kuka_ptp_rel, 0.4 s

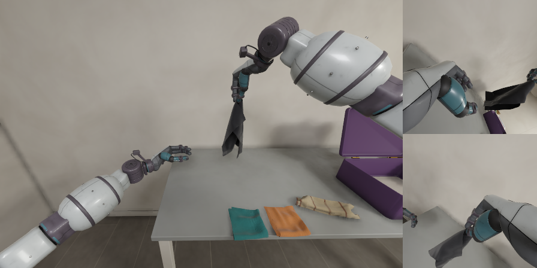R joints 124 40 -63 91 66 -81 34, 870 -158 1276, 18 5 -98, 96 23 18, 0, tips 21 54 151, 30 66 154, 6 64 153. L joints 75 39 -47 83 141 -30 8, 860 76 1003, -11 -99 5, -99 11 0, 44, tips 21 -26 153, 30 -90 155, 6 -90 155. Torso joints 406. Base. Head 0 24. Camera 239 0 1391, 91 0 -41, 0 -100 0

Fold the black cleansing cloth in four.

R: PTP_REL {A1 0.23, A2 -0.52, A3 0.12, A4 0.12, A5 0.38, A6 -0.39, A7 0.11}
L: PTP_REL {A1 -1.06, A2 -1.14, A3 1.89, A4 -0.09, A5 -1.38, A6 -0.40, A7 1.01}
L: GRIP(43.8)
SET_torso({t1 -1.0})
